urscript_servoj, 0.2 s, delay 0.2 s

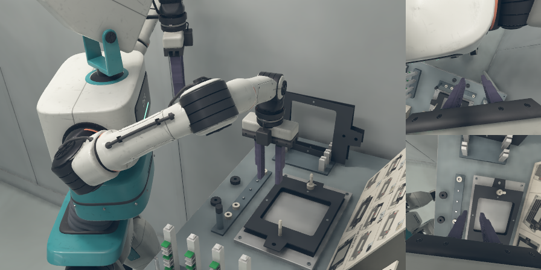R joints 121 12 -119 92 -59 69 7, 451 -35 83, 1 0 -100, 86 -51 1, 38. L joints 145 38 -90 124 -36 94 -93, 225 120 269, 0 0 -100, 0 100 0, 48. Torso joints 352. Base. Camera 348 -1000 828, -5 84 -53, 100 2 -6
servoj([2.1150, 0.2145, -2.0851, 1.6108, -1.0284, 1.2112, 0.1213]) # right
rq_move(180) # right
servoj([2.5227, 0.6679, -1.5791, 2.1569, -0.6216, 1.6330, -1.6238]) # left
rq_move(159) # left
set_torso([0.352])
set_base([0.000, 0.000, 0.0000])

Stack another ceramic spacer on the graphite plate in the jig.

servoj([2.1912, 0.2893, -2.1301, 1.9708, -1.0960, 1.0626, 0.3485]) # right
set_base([0.000, 0.000, -0.0002])
